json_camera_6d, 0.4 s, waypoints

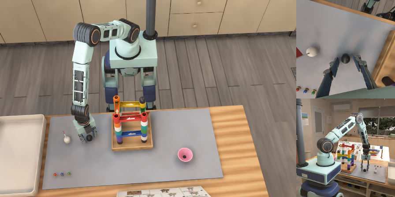R -321 207 1661, -2 55 83, 83 -46 32, 53. Base. Camera 1541, 1 -55 -83
{"arm": {"position": [-0.321, 0.207, 1.661], "rotation": [-0.556, -0.698, 0.452, 0.831, -0.456, 0.318], "gripper": 0.053}, "base": [0.000, 0.000, 0.000]}

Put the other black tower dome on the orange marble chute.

{"arm": {"position": [-0.321, 0.208, 1.662], "rotation": [-0.556, -0.697, 0.453, 0.831, -0.455, 0.320], "gripper": 0.013}, "base": [0.000, 0.000, 0.000]}
